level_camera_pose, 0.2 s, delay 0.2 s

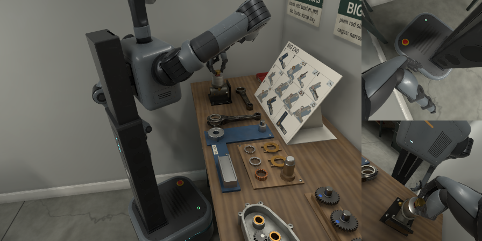R 128 478 1161, 0 100 -1, -100 0 -7, 21, tips 16 28 123, 25 66 124, 6 66 124, -13 42 57. L -389 1032 1172, -64 66 -40, -74 -67 8, 96, tips 17 13 122, 29 -106 123, 6 -107 125, -18 -107 121. Base. Camera 1501, -6 54 84, 99 12 0
R532619540500600499400500493021t500500500i500500500m500500500r500500500 L403758543436566460426433508096t500500500i500500500m500500500r500500500 B500500500

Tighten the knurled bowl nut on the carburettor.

R532620541500600499431501572006t503522493i499488496m500489496
